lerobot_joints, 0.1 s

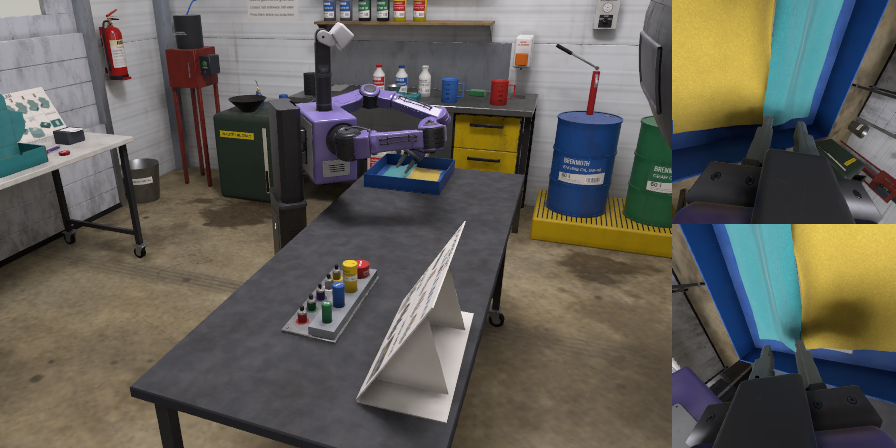R joints 97 25 79 96 -29 -86 37, 401 25 84, -40 32 -86, 66 -54 -51, 32. L joints 104 18 62 66 -17 -134 -37, 527 180 85, -40 32 -86, -67 54 51, 32. Torso joints 672. Base. Camera -519 -2063 817, 26 88 -40, 96 -29 -2
{"right_j1.pos": 96.5, "right_j2.pos": 25.2, "right_j3.pos": 78.9, "right_j4.pos": 96.4, "right_j5.pos": -29.5, "right_j6.pos": -86.2, "right_j7.pos": 37.4, "right_grip.pos": 34, "left_j1.pos": 103.6, "left_j2.pos": 18.0, "left_j3.pos": 62.4, "left_j4.pos": 66.2, "left_j5.pos": -17.1, "left_j6.pos": -133.7, "left_j7.pos": -37.2, "left_grip.pos": 34, "t1.pos": 672.1, "forward.pos": 0.0, "left.pos": 0.0, "turn_left.pos": 0.0}

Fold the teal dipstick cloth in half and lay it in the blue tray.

{"right_j1.pos": 103.9, "right_j2.pos": 23.8, "right_j3.pos": 78.1, "right_j4.pos": 99.5, "right_j5.pos": -31.0, "right_j6.pos": -87.8, "right_j7.pos": 43.7, "right_grip.pos": 40, "left_j1.pos": 107.6, "left_j2.pos": 24.7, "left_j3.pos": 66.5, "left_j4.pos": 74.6, "left_j5.pos": -22.1, "left_j6.pos": -128.2, "left_j7.pos": -38.2, "left_grip.pos": 40, "t1.pos": 671.5, "forward.pos": 0.0, "left.pos": 0.0, "turn_left.pos": 0.0}
